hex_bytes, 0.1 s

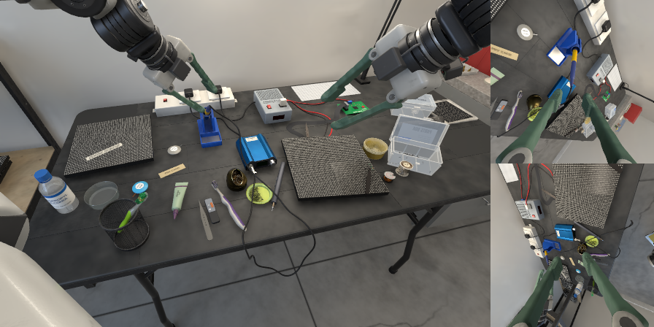R 178 266 417, -43 81 39, 26 53 -81, 44. L -106 329 571, 40 81 42, 53 -58 62, 43. Camera 554, 0 71 71, 100 0 0

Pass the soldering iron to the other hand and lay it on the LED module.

7FC7FE802800800800A5787D7E984480881F7FBA24
